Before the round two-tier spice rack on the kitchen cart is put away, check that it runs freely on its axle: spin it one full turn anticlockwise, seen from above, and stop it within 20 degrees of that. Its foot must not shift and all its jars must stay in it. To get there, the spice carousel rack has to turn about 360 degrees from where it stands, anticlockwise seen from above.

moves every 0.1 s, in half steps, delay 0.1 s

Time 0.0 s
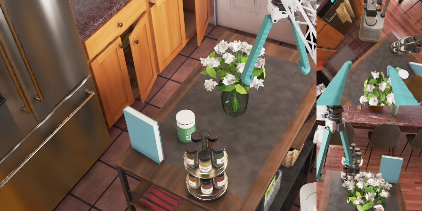C545 R576782553500600500401500485190e603718434

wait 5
R488492489500506500460
R474484478500514500460
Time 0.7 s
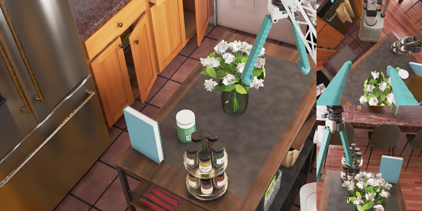C545 R576782553500600500401500485190e603718434

R457478464500522500460
R445478453500528500460
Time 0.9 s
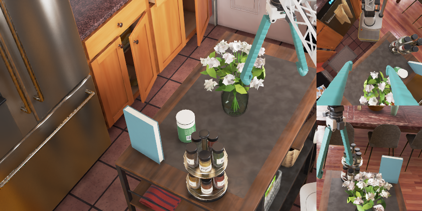C545 R574781551500600500401500490177e602717432

R431478441500534500460
R424480436500538502460
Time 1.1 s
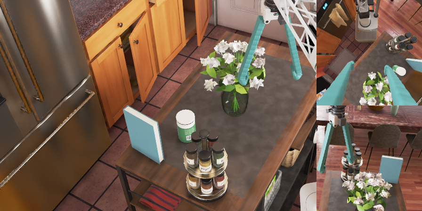C545 R568779546501600500400501500159e601717429

R421484433500540502460
R421486433499540504460
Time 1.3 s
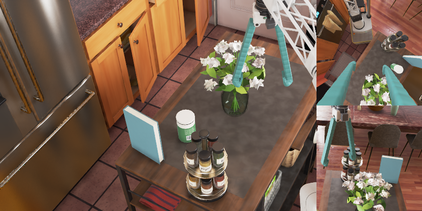C545 R560776539501600501401501514141e599716425

R418488434497538503460
R421490433497538503460
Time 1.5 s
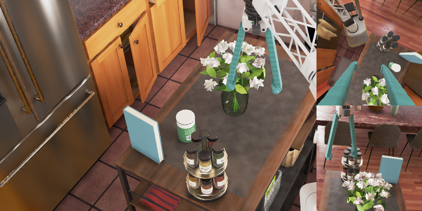C545 R551775532502600501404501528123e598715420

R418494434497540503460
R421494433499540506460
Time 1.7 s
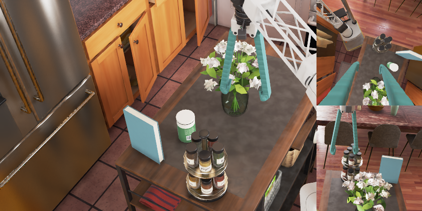C545 R543774525502600501409501542105e597714417

R421498433499538506500
R421500431497538503500
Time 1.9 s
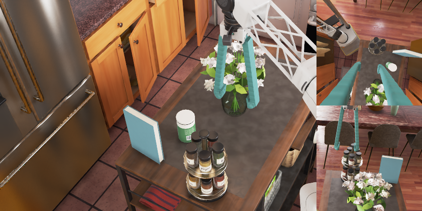C545 R534773518502600501416501555087e596714414

R419502432497540503500
R420506435497540505500
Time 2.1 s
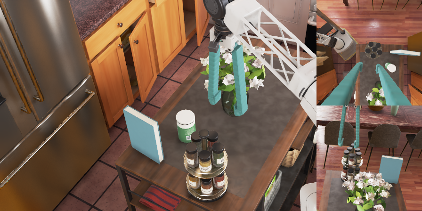C545 R526773511502600502425500566069e595714412

R428508439497536505500
R438512449497530505500
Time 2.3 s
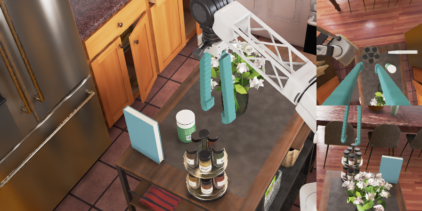C545 R518774504502600501435500576065e593713410

R453514463497522503500
R469512475497516503500
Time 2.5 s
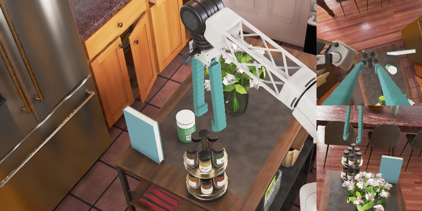C545 R511775498502600501445500583065e592713408

R484508488
hold
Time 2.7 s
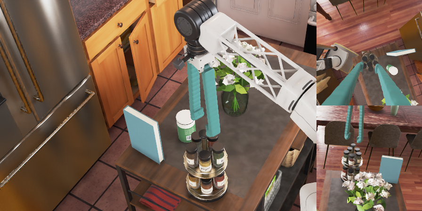C545 R507776495501600501450500587065e591713408

hold
R500500500
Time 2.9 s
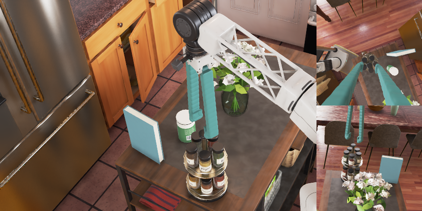C545 R507776494501600500451500587065e591713408

R500502500500500502487
R500514502
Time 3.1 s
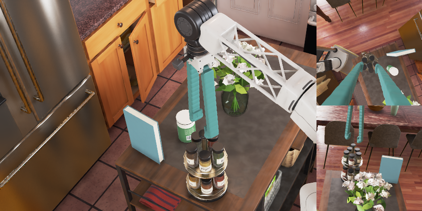C545 R507776495500600500451500587065e592713408

R499528504500500500500
R497540503
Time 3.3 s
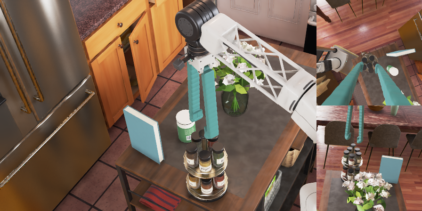C545 R507777495500600500451500587065e592713407

R500544502
R500542500
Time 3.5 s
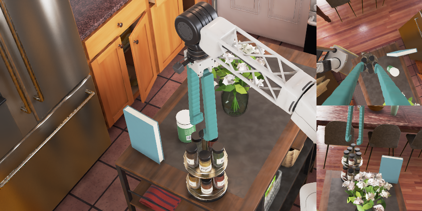C545 R506782495500600500451500587055e592713407

R500538500
R500526500
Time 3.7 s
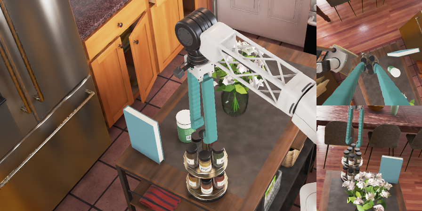C545 R506786495500600500451500587052e593713406

R502516500
R500508500
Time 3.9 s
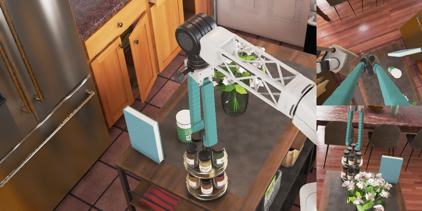C545 R506790495500600500451500587052e594713406

hold
hold
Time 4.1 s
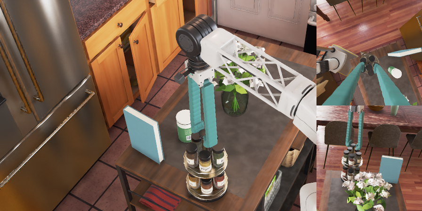C545 R506791495500600500451500587052e594713405

R502498500500500500460
R502500500500500500460
R500500500500500500460
